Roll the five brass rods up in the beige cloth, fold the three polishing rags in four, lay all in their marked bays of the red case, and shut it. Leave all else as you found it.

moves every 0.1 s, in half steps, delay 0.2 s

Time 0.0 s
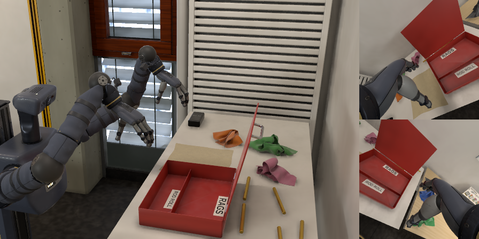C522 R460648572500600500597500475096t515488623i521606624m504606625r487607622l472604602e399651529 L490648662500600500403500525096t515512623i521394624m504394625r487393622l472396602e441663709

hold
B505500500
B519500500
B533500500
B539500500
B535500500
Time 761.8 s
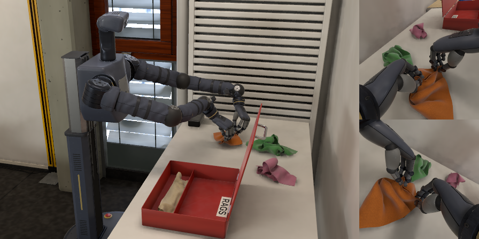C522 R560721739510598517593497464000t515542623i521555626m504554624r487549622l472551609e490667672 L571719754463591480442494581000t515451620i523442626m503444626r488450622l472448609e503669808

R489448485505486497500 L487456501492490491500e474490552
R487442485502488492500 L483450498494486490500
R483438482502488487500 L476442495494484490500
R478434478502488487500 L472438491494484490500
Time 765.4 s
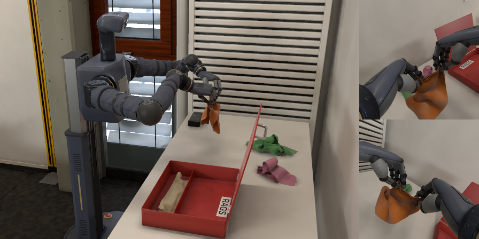C522 R533661701531590530595468498000t516543623i522557626m504554624r487549622l472551609e471639610 L538660721509588454417532545000t515451620i523442626m503444626r488450622l472448609e496656828

R499424498 L503424501e519456480
R503568498 L505568501e484526516
R505694497 L505696501e455590535
R504564500 L505568501501498502500e487528510
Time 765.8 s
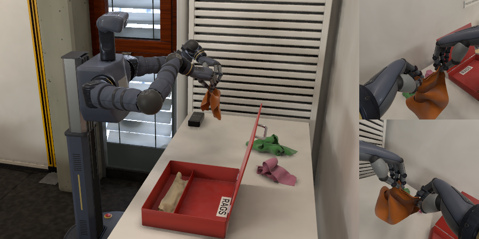C522 R533644701533589531594466498000t516543623i522557626m504554624r487549622l472551609e471629611 L538644721510588453417533545000t515451620i523442626m503444626r488450622l472448609e500648825

R502352499 L504354502e533428474
R493420500 L495420503e516462491
R488636500 L492638502e467568523
R502598499 L505598501e479548516
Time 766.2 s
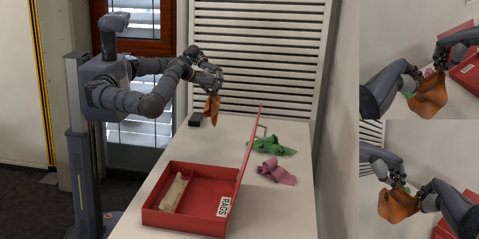C522 R534646701533589531594466498000t516543623i522557626m504554624r487549622l472551609e471632611 L539645721510588453417533544000t515451620i523442626m503444626r488450622l472448609e499650826

R511382499 L513384502e528440477
R502390499 L502392503e523446484
R487600498 L489602501e474552519
R495666499 L497666502e461578529
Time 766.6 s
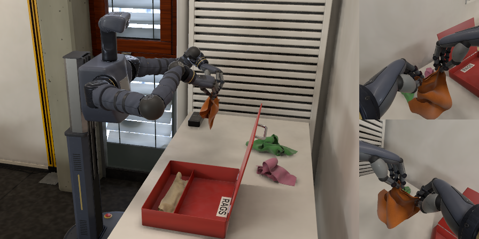C522 R535647701533589531594466498000t516543623i522557626m504554624r487549622l472551609e471633611 L540647721510588453417533544000t515451620i523442626m503444626r488450622l472448609e499651826

R504544500 L505546501
R504454500 L506456503
R493458500 L497460502
R493486500
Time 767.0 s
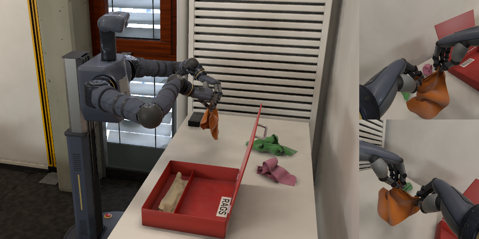C522 R534664701532590531594467498000t516543623i522557626m504554624r487549622l472551609e471642610 L539664721509588454416532544000t515451620i523442626m503444626r488450622l472448609e495658829

hold
L508506502
hold
hold
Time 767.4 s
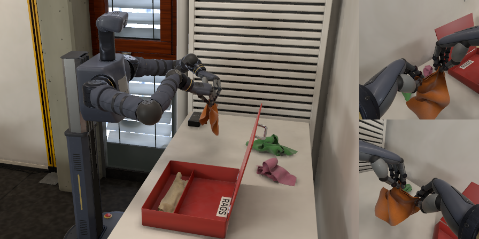C522 R533661701532590530594467498000t516543623i522557626m504554624r487549622l472551609e471639610 L538661721509588454416532544000t515451620i523442626m503444626r488450622l472448609e496656828

hold
R499500498
hold
hold
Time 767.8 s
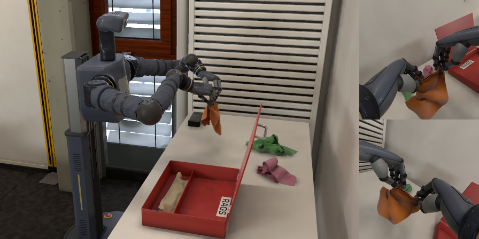C522 R533661701532590530594467498000t516543623i522557626m504554624r487549622l472551609e471639610 L538661721509588454416532544000t515451620i523442626m503444626r488450622l472448609e496656828

hold
hold
hold
hold
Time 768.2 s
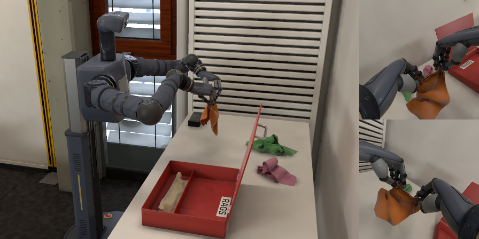C522 R533661701532590530594467498000t516543623i522557626m504554624r487549622l472551609e471639610 L538661721509588454416532544000t515451620i523442626m503444626r488450622l472448609e496656828

hold
hold
hold
hold
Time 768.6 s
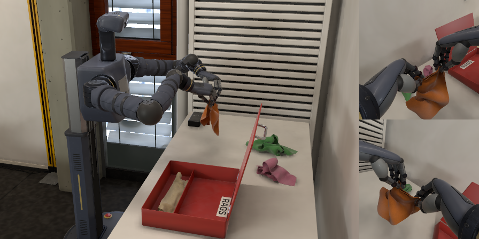C522 R533661701532590530594467498000t516543623i522557626m504554624r487549622l472551609e471639610 L538661721509588454416532544000t515451620i523442626m503444626r488450622l472448609e496656828

hold
hold
hold
hold
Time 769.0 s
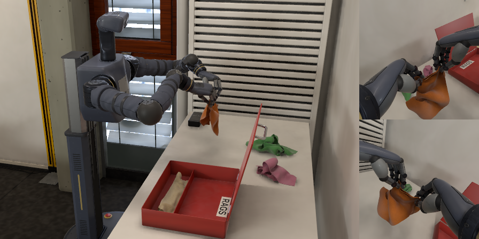C522 R533661701532590530594467498000t516543623i522557626m504554624r487549622l472551609e471639610 L538661721509588454416532544000t515451620i523442626m503444626r488450622l472448609e496656828

hold
hold
hold
hold
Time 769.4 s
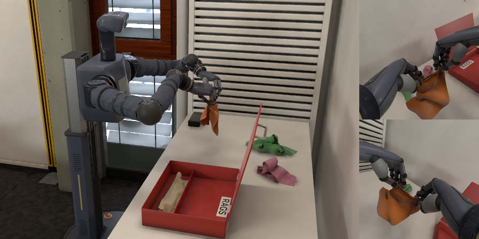C522 R533661701532590530594467498000t516543623i522557626m504554624r487549622l472551609e471639610 L538661721509588454416532544000t515451620i523442626m503444626r488450622l472448609e496656828

hold
hold
hold
hold
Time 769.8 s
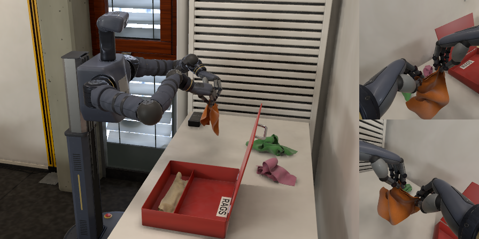C522 R533661701532590530594467498000t516543623i522557626m504554624r487549622l472551609e471639610 L538661721509588454416532544000t515451620i523442626m503444626r488450622l472448609e496656828

hold
hold
hold
hold
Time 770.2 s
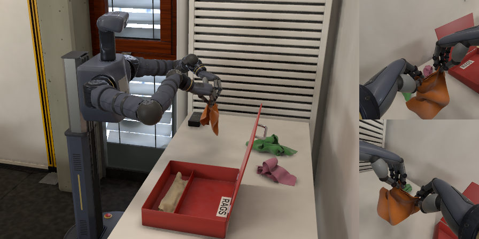C522 R533661701532590530594467498000t516543623i522557626m504554624r487549622l472551609e471639610 L538661721509588454416532544000t515451620i523442626m503444626r488450622l472448609e496656828

hold
hold
hold
hold
R501502497506500499500 L503496501508500498500
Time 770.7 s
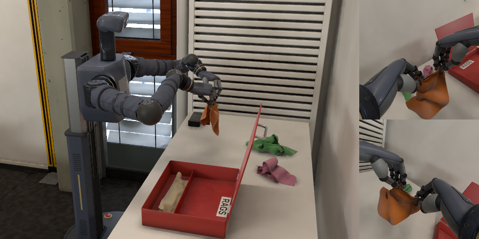C522 R533661701532590530594467498000t516543623i522557626m504554624r487549622l472551609e471639610 L538661721509588454416532544000t515451620i523442626m503444626r488450622l472448609e496656828

R501502497516500496500 L502488499516500496500
R500506496527500494500 L500480496527500494500
R500508496533500493500 L500476491534498492500
R501508495536500491500 L499474489536498491500
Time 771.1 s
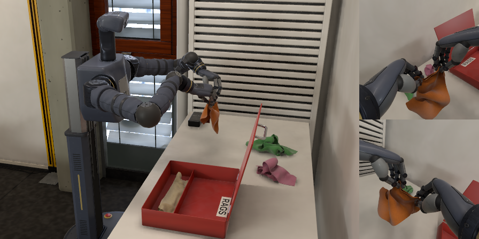C522 R533661702534586538594465496000t516543623i522557626m504554624r487549622l472551609e469641608 L538659721511591461417530547000t515451620i523442626m503444626r488450622l472448609e498654826

R501508497536500491500 L499474489536500491500
R501510502536500491500 L499476489536500491500
R501512502536500491500 L497478490535500489500
R501510502530502492500 L497482490530500492500
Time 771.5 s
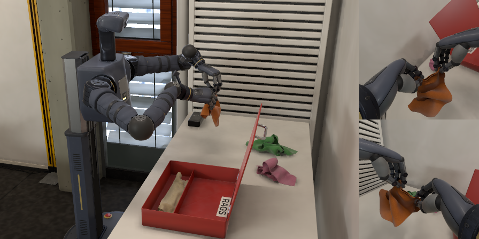C522 R533662702539571558591462486000t516543623i521556626m504554624r487549622l472551609e463651604 L538654720518597487419522554000t515451620i523442626m503444626r488450622l472448609e505644816

R500510507524500493500e482566508 L497486490524500493500
R499510510522498494500e475610528 L498488492522500494500
R500508509522500494500e465638548 L498490492520500495500
R501510502520502495500e462630559 L498492492518500495500
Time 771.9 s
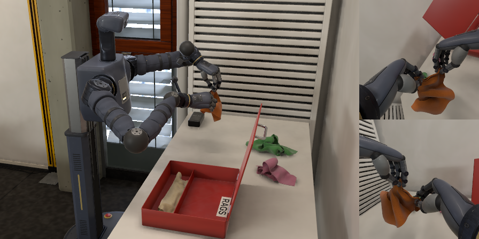C522 R533663704542555572589460479000t516543623i521556626m504554624r487549622l472551609e458664603 L538650718524597507420515558000t514451620i523442626m503444626r488450622l472448609e510636806

R502508496514502497500e469590546 L497494495513500495500
Re483542523
L500498500
R501504502
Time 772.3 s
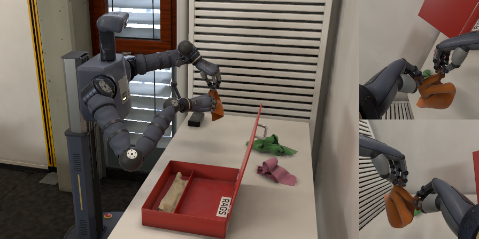C522 R534664704544545578588461473000t516543623i521556626m504554624r487549622l472551609e451689613 L537649717527594519420511560000t514451620i523442626m503444626r488450622l472448609e511631800

hold
hold
hold
hold
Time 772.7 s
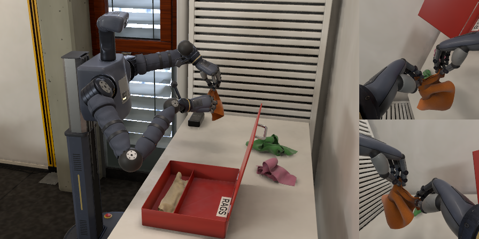C522 R534664704544545578588461473000t516543623i521556626m504554624r487549622l472551609e451690614 L537649717527594518420511560000t514451620i523442626m503444626r488450622l472448609e511630800

hold
R500442500 L500442500
R499384498 L500382500e494434481
R497362499 L498360501e488418475
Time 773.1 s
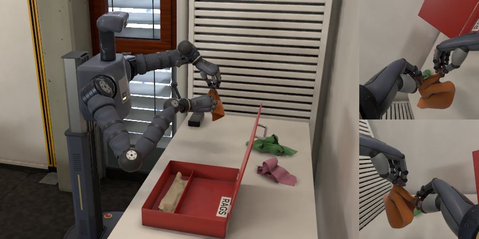C522 R534663704544545578588461473000t516543623i521556626m504554624r487549622l472551609e451690614 L537648717527595519420511560000t514451620i523442626m503444626r488450622l472448609e511630800

R496390500 L496388500e487434477
R500518500 L498518501e500506504
R502650499 L503650501
R503676501e404608509 L505674501
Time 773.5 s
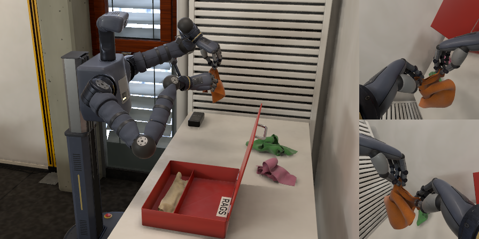C522 R534638704545544578587460473000t516543623i521556626m504554624r487549622l472551609e464675614 L537623717527594518420512559000t514451620i523442626m503443626r488450622l472448609e509616795

R501640502e408614545 L503636501
R496616500e409614570 L497612499
R495612499e412594568 L494608501
R499530498e463554560 L498526501
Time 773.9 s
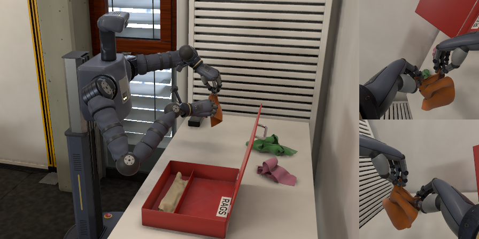C522 R534672704544545578588461473000t516543623i521556626m504554624r487549622l472551609e447696618 L538657717527594519420511560000t514451620i523442626m503443626r488450622l472448609e511633801

R502382499e562494536 L503380501
R500284500e641432514 L502282499
R496266500e667390506 L496262500
R495376499 L496372500
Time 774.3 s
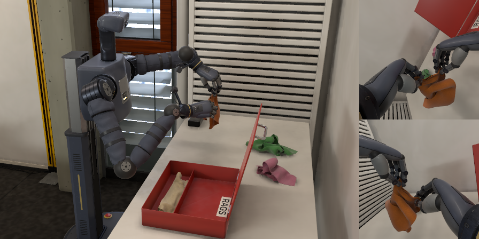C522 R535664704544544578588460473000t516543623i521556626m504554624r487549622l472551609e443707631 L538649717527594518420511559000t514451620i523442626m503443626r488450622l472448609e511633801

R497564499 L498562501
R504700500e358602494 L504700500
R504748500e328600502 L507746500
R498654501e388562522 L498648501
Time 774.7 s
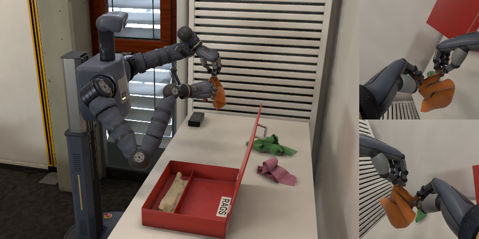C522 R534654704544545578588461473000t516543623i521556626m504554624r487549622l472551609e459697631 L537639717527594519420511560000t515451620i523442626m503443626r488450622l472448609e510621797

R494468501e509508525 L494462501
R493382500e571476512 L494376501500500500500
R493430500e547480501 L495426499
L500484500
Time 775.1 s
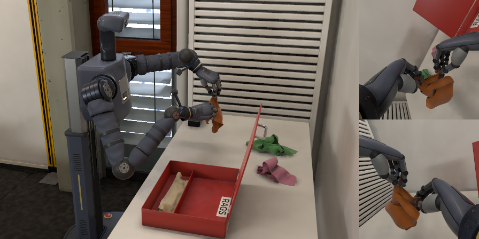C522 R534668705544544578587460473000t516543623i521556626m504554624r487549622l472551609e440710634 L538653717528594518420512559000t515451620i523442626m503443626r488450622l472448609e511635801

hold
L501500502
hold
hold
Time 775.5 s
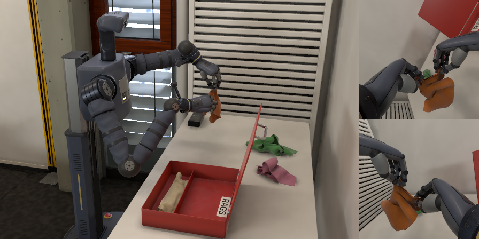C522 R534664704544545578588461473000t516543623i521556626m504554624r487549622l472551609e446707634 L537649717527595519420511560000t515451620i523442626m503443626r488450622l472448609e511630800

hold
hold
hold
hold
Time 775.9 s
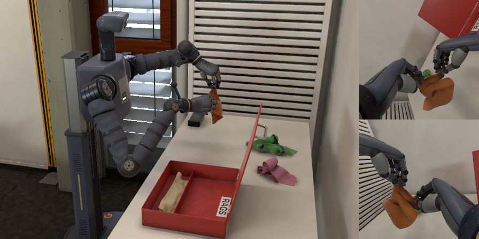C522 R534664704544545578588461473000t516543623i521556626m504554624r487549622l472551609e446707634 L537649717527595519420511560000t515451620i523442626m503443626r488450622l472448609e511630800

hold
R499500498
hold
hold
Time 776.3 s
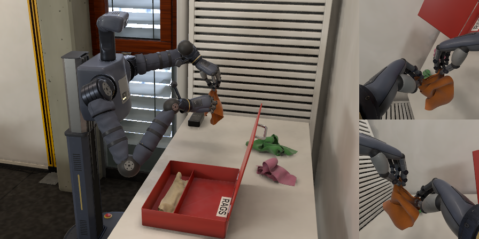C522 R534664704544545578588461473000t516543623i521556626m504554624r487549622l472551609e446707634 L537649717527595519420511560000t515451620i523442626m503443626r488450622l472448609e511630800

hold
hold
hold
hold
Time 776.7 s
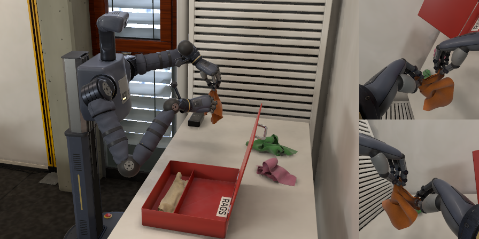C522 R534664704544545578588461473000t516543623i521556626m504554624r487549622l472551609e446707634 L537649717527595519420511560000t515451620i523442626m503443626r488450622l472448609e511630800

hold
hold
hold
hold
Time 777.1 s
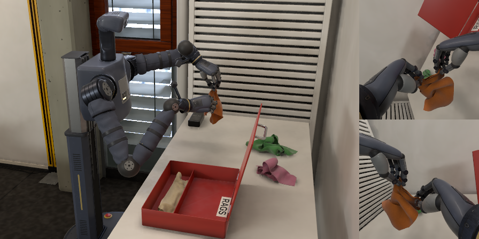C522 R534664704544545578588461473000t516543623i521556626m504554624r487549622l472551609e446707634 L537649717527595519420511560000t515451620i523442626m503443626r488450622l472448609e511630800

hold
hold
hold
hold
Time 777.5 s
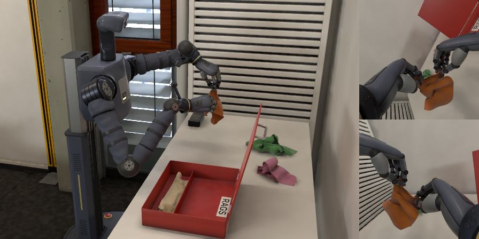C522 R534664704544545578588461473000t516543623i521556626m504554624r487549622l472551609e446707634 L537649717527595519420511560000t515451620i523442626m503443626r488450622l472448609e511630800

hold
hold
hold
hold
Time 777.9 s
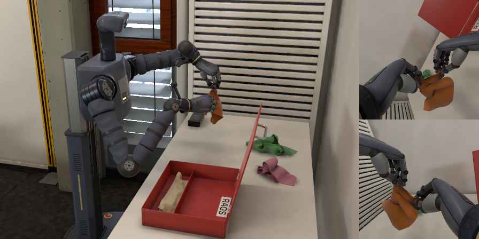C522 R534664704544545578588461473000t516543623i521556626m504554624r487549622l472551609e446707634 L537649717527595519420511560000t515451620i523442626m503443626r488450622l472448609e511630800

R506500499494498501500 L506506503494498501500
R514500497489496504500 L516516507488496502500
R522502494481494506500 L523528512482496505500
R525504495474490508500 L524536514478496506500
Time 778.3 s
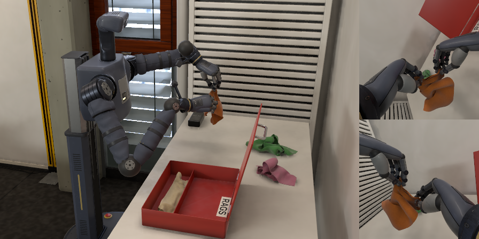C522 R535664704543548577588461475000t516543623i521556626m504554624r487549622l472551609e447707634 L538650717526595516420512558000t515451620i523442626m503443626r488450622l472448609e511631800

R525508495474490510500 L522542515474494508500
R522512494474490510500 L519544512474494508500
R518516495473490509500 L515544510474494508500
R516518496473492509500 L513546511473494506500e478542538
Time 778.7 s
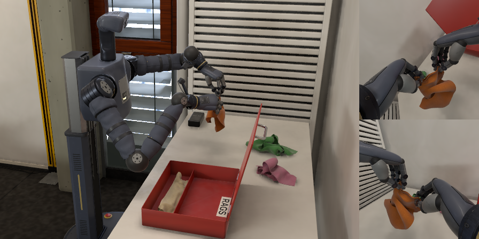C522 R540667703534564569592464488000t516543623i521556626m504554624r487549622l472551609e456698628 L543658720520598500417517553000t515451620i523442626m503443626r488450622l472448609e509640808

R512522498474492510500e528470496 L510550510475494505500e475540542
R511524499474490510500e527474499 L508550509476494507500
R508528498474490510500 L505552509474494508500
R505528497474490508500 L504552507476494507500
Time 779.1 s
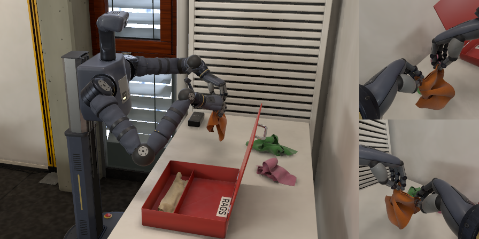C522 R543672702524579556595470502000t516543623i521556626m504554624r487549622l472551609e462689625 L545668721516597482414522545000t515451620i523442626m503443626r488450622l472448609e505649817

R500536500478492506500 L501556506481494506500
R497544499482492501500 L498558504484492504500
R494552497486492496500 L492562502489492504500
R491560496488494495500 L487562501491492505500
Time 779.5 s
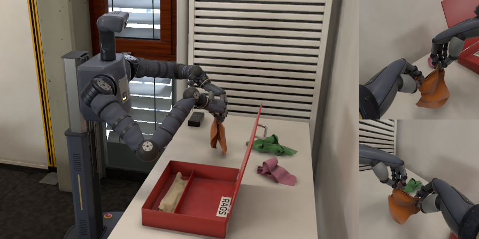C522 R543680701516589543596476513000t516543623i522557626m504554624r487549622l472551609e467685625 L546680721512593466411525537000t515451620i523442626m503443626r488450622l472448609e499659823

R488560495491494496500 L482560501492492502500
R486556496493494495500e471526494 L479556500494492501500
R477550497497496495500e463530491 L472552500496494498500
R468546496501498495500e455530486 L465548499497494495500
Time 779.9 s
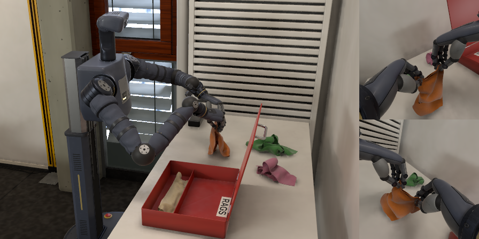C522 R542693701516592536595475520000t516543623i522557626m504554624r487549622l472551609e462688623 L542693721512591460408525530000t515451621i523442626m503443626r488450622l472448609e494668825

R458542494501498495500 L457544497500494496500
R452540493501498495500 L450542497500494496500e479532500
R449540492503500494500 L447540496499494494500e477532500
R446538494503500494500 L448540498499494494500
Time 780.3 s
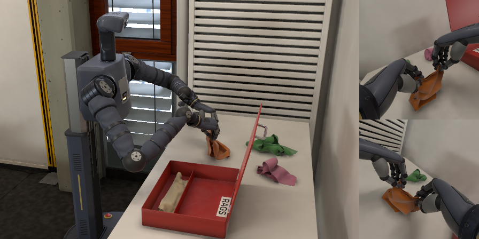C522 R534703700519591536593472523000t516543623i522557626m504554624r487549622l472551609e454694621 L534703720516590459408528526000t515451621i523442626m503443626r488450622l472448609e490676826

R447536496503498494500 L448538498500494496500
R449536495 L448538498500496496500
R449536495501500495500 L448538498499496494500
R447534496503502494500 L448536498
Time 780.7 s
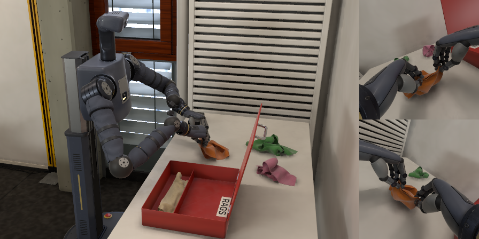C522 R523712699523590537592467523000t516543623i522557626m504554624r487549622l472551609e441698617 L523711719521588458408532522000t515451621i523442626m503443626r488450622l472448609e484684826

R444530495503502494500e427522498 L446534499500498496500e471530498
R447528496503502494500e411540526 L449530499499498494500e471528498
R457524497e411546542 L458524499498498497500e473524497
R468516497501502497500e429534541 L469518499499498498500e480516498
